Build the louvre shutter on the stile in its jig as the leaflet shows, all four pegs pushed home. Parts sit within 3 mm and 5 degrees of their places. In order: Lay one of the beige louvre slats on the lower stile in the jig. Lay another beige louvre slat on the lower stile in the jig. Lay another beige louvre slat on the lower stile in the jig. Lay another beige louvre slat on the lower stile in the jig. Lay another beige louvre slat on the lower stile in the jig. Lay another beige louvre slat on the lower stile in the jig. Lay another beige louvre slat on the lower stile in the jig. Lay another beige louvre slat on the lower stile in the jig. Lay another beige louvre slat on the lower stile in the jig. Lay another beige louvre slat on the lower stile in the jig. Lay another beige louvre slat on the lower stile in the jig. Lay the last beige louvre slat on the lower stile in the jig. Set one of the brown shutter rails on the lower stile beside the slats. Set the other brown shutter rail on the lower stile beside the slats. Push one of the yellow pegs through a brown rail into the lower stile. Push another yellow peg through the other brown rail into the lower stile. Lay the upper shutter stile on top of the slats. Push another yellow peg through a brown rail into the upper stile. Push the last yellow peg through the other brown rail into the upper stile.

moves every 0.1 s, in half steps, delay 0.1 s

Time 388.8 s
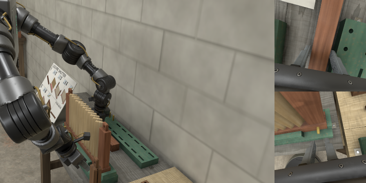C520 R467672481544581540562505422024e440580401 L460691597486597522584500555045e426586600

R531384490511462512500
R538384491511462512500
R547388494512462510500e492422474
R555390495514464509500
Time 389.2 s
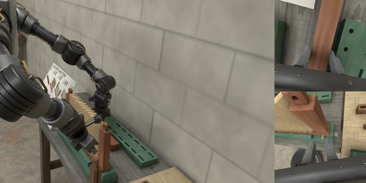C520 R473649479526580554579515440024e438561392 L460691598486597522584500555044e426586599

R567394495517464506500
R577402497518466505500 L500502500
R588416497517468503500 L500490500
R598428499518470502500 L500476500
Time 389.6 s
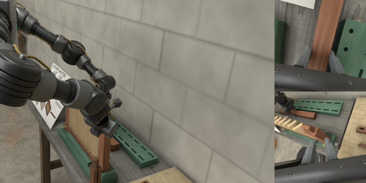C520 R486629478509574567590523462024e439551391 L460691598486597522584500555044e426586599

R608442498520474501500 L503454503
R610454498520476501500 L500442503e514454544
R609460493520480501500 L500442500
R602458492518484499500 L499454499
